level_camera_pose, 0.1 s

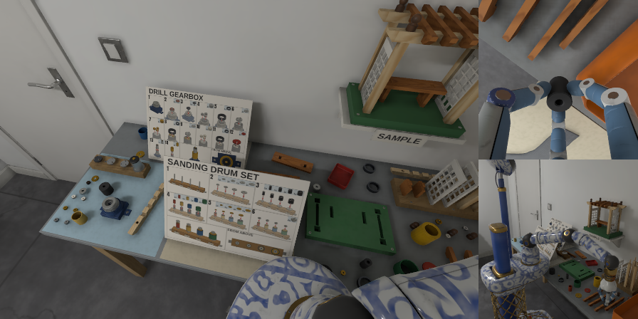R 804 658 50, 0 100 0, 100 0 -1, 23, tips 0 -18 146, 18 10 146, -18 11 146. Base. Camera 780, 0 78 63, 100 0 0
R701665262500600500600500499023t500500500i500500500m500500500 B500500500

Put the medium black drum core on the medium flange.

R701661262500600500600500499009t500514493i481489489m520488489
